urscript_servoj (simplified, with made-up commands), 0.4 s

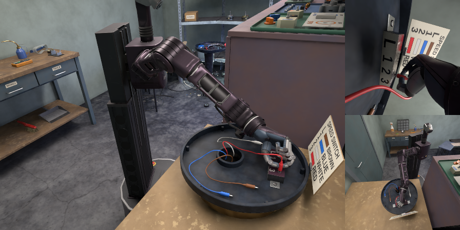R joints -45 130 -5 78 -156 32 -114, 535 -623 121, 5 -86 -50, 100 2 7, 0, tips 13 30 90, 16 47 92, 5 37 54, -8 36 47, -18 35 43. Torso joints 618. Base. Camera 351 -1117 575, -16 85 -51, 99 14 -7
servoj([-0.7803, 2.2625, -0.0922, 1.3649, -2.7267, 0.5561, -1.9945])
rq_move(255)
set_thumb([0.013, 0.030, 0.090])
set_index([0.016, 0.047, 0.092])
set_middle([0.005, 0.037, 0.054])
set_ring([-0.008, 0.036, 0.047])
set_little([-0.018, 0.035, 0.043])
set_torso([0.618])
set_base([0.000, 0.000, 0.0000])

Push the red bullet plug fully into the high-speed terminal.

servoj([-0.7990, 2.2462, -0.0781, 1.3636, -2.7508, 0.5653, -1.9820])
set_thumb([0.019, 0.055, 0.071])
set_index([0.021, 0.024, 0.072])
set_middle([0.005, 0.037, 0.053])
set_ring([-0.009, 0.036, 0.047])
set_little([-0.018, 0.035, 0.044])
